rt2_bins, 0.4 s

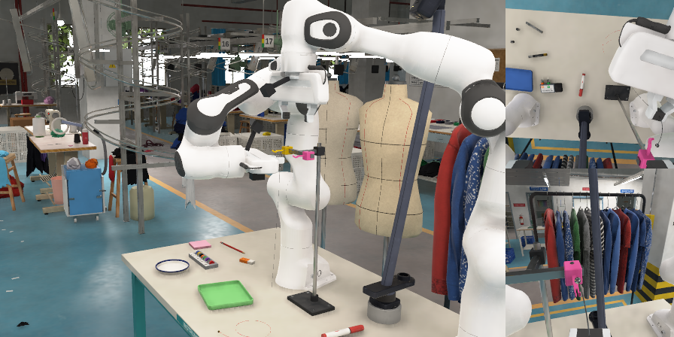R 305 -143 497, -96 29 0, 29 96 -1, 0. L 335 -30 630, 0 0 -100, 0 -100 0, 80. Camera 1174 1020 754, -55 -81 -19, -83 56 1

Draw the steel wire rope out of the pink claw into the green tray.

0 141 127 151 128 128 128 255 128 128 128 128 128 128 0
